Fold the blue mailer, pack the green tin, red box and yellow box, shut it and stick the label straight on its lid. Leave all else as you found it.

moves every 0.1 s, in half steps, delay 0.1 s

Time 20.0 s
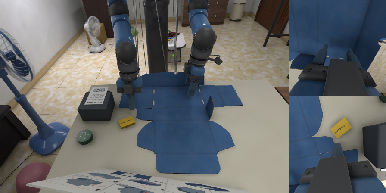C540 R474621374498597474400500507000e461550467 L537619398487599501507500600064e557556476

R500524500500498500500 L499530504499498502500
R500542500 L495558509
R500532500500498500500 L496554507
R500516500 L499532502
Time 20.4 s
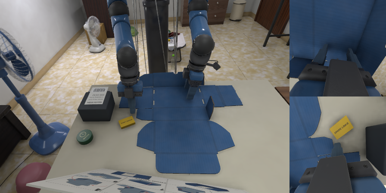C540 R474627374498597474400500506000e462549465 L537627399486599501506500600064e557556476

R500508500 L502520501
R503506497
R511508496
R521508497
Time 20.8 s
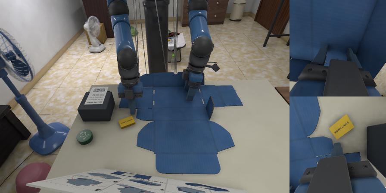C540 R474627374498597474400499506000e462549465 L537627399487599500506500600064e557556475

R522508495
R517506496
R511494496
R512480495
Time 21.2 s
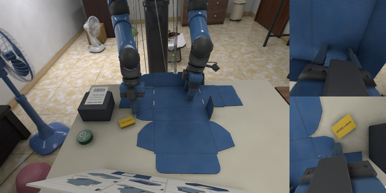C540 R475627374497597474400499506000e463549465 L537627399487599501506500600064e557556476

R517470496
R521468497 L499520502500500503500
R525470498
R528474498
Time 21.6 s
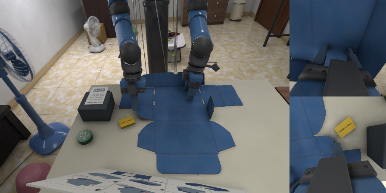C540 R478619374497597474400499506000e463549466 L537627398487599500505500600064e557556475

R531480497
R534484497501500496500
R539490497501500490500
R542498497500500487500
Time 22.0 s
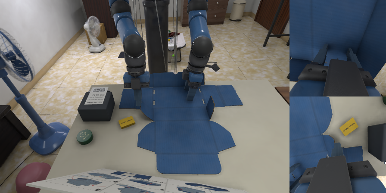C540 R483614374500597474400501506000e465549466 L537627398487599500505500600064e557556475

R541506495499500486500
R539504494500500484500
R537504497500500484500
R534504494499500486500
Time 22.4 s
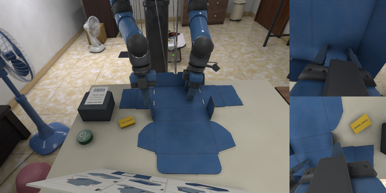C540 R492615373510596474401512506000e466549465 L537627398487599500505500600064e557556476

R534508494500500487500
R534512494500500487500
R531518495500500487500
R528522495500500487500
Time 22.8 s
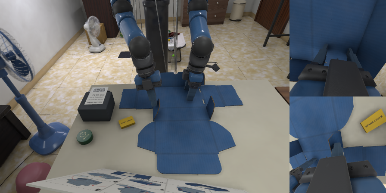C540 R499617373520594473403522506000e467548464 L537627398487599500505500600064e557556475

R524526497500500487500
R518528497499500489500
R514532496499500489500
R511532496500500487500
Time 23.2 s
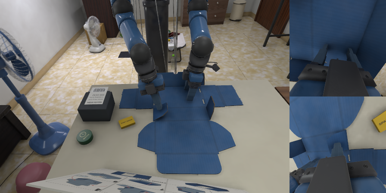C540 R503623373528592472405531506000e467547463 L537627398487599500505500600064e557556476

R505520497
R500504497500498497500
R493486502499490502500
R486470504499484504500
